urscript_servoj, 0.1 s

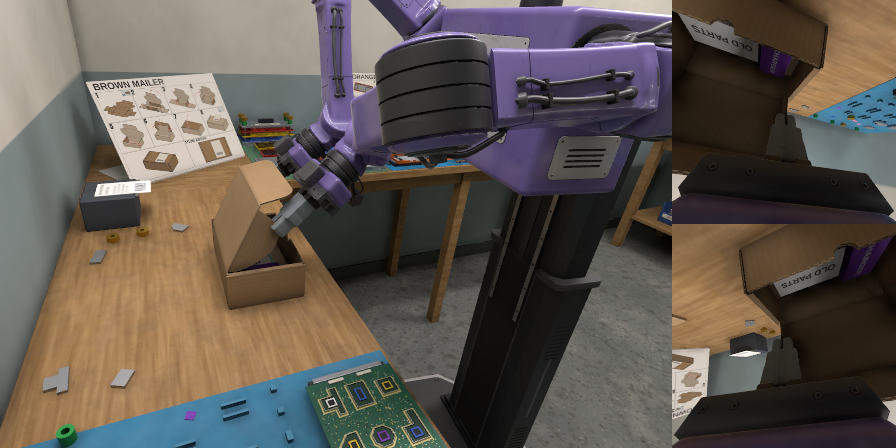R joints 134 8 18 136 2 63 -35, 478 -165 140, 77 3 -63, 2 100 7, 2. L joints 90 13 67 117 -104 -118 169, 456 11 142, 75 16 -65, -26 96 -7, 2. Torso joints 796. Base. Camera 530 610 455, -25 -86 -45, -97 24 6
servoj([2.3355, 0.1343, 0.3110, 2.3686, 0.0324, 1.1081, -0.6025]) # right
rq_move(250) # right
servoj([1.5753, 0.2285, 1.1607, 2.0458, -1.8090, -2.0670, 2.9537]) # left
rq_move(250) # left
set_torso([0.796])
set_base([0.000, 0.000, 0.0000])

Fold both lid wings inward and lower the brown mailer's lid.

servoj([2.1830, -0.0279, 0.2449, 2.3699, -0.2342, 1.4963, -0.5166]) # right
rq_move(254) # right
servoj([1.3252, 0.2428, 1.1801, 2.0403, -2.0252, -2.3540, 3.0500]) # left
rq_move(255) # left
set_base([0.000, 0.000, -0.0005])
